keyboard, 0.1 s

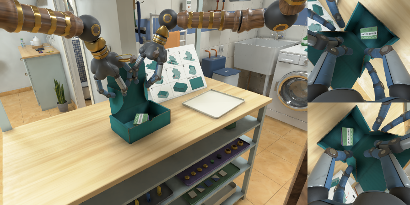R -64 315 864, -43 90 -11, -66 -23 72, 59, tips 0 -37 179, 37 -2 179, -2 41 180, -41 0 180. L -158 316 788, 19 90 40, 58 23 -78, 57, tips 0 37 179, 37 0 179, -1 -39 180, -38 6 179. Base. Camera 1377, -2 44 90, 100 4 0

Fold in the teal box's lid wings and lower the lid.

R> d1 r1 w1 k2 e3 x10 middle 0 -2 -2 ring 3 0 -1 L> a2 s1 k1 q4 l2 x2 middle 0 1 -1
